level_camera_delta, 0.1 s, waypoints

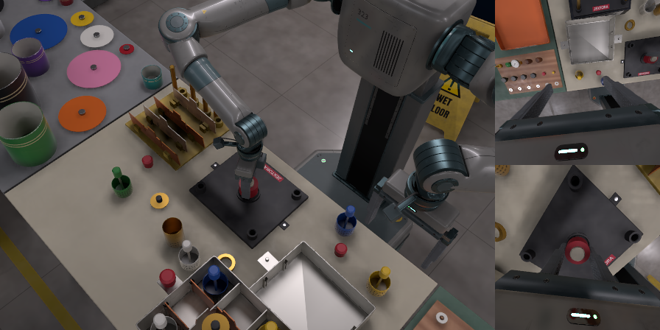R 11 1256 798, 0 100 -1, 26 1 96, 55. L 309 911 453, 0 100 0, -70 0 71, 128. Base. Camera 2111, 0 82 57, 100 -1 0

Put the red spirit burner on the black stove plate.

R501516502501499499489 L500500500500500500500 B501500501
